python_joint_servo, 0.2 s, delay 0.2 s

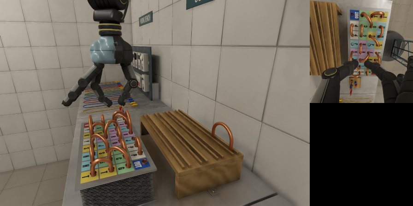R joints 28 59 18 119 -72 17 -127, 562 -116 226, -3 0 -100, -100 0 3, 15, tips 0 -21 176, 30 125 157, 0 18 178, -30 118 163. Torso joints 931. Camera 512 -628 382, 31 89 -32, 94 -33 -2
arm.servo_j([0.496, 1.029, 0.309, 2.068, -1.259, 0.291, -2.221])
arm.gripper.move(0.015)
arm.move_thumb(0.000, -0.021, 0.176)
arm.move_index(0.030, 0.125, 0.157)
arm.move_middle(0.000, 0.018, 0.178)
arm.move_ring(-0.030, 0.118, 0.163)
torso.move(0.931)

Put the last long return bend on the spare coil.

arm.servo_j([0.637, 1.128, 0.477, 1.842, -1.089, 0.505, -2.514])
arm.move_thumb(0.000, -0.020, 0.176)
arm.move_ring(-0.030, 0.124, 0.158)
